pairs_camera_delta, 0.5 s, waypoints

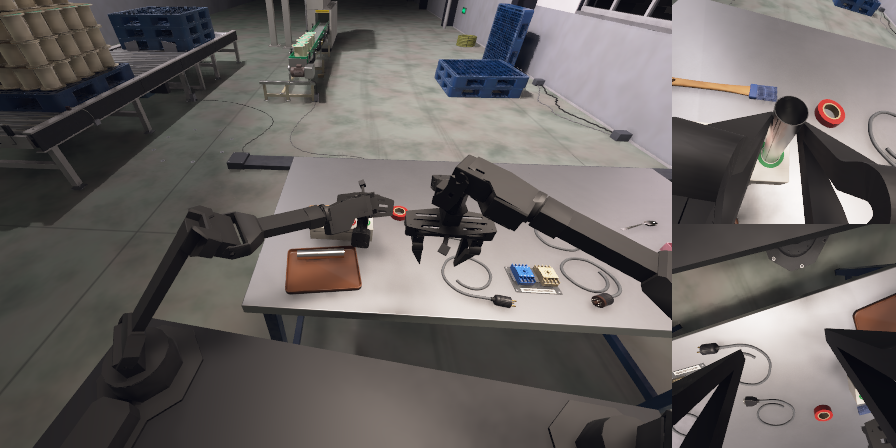R 203 69 575, 4 71 70, -99 -6 11, 66. L 91 -64 855, 15 -12 98, 98 11 -13, 21. Camera 664, 0 -75 -67

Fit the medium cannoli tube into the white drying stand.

R: position x=+0 y=+0 z=+0 rotation rx=+0.0 ry=+0.0 rz=-0.1 | L: position x=+1 y=+19 z=+17 rotation rx=+0.3 ry=-0.2 rz=+0.4 grip=-10
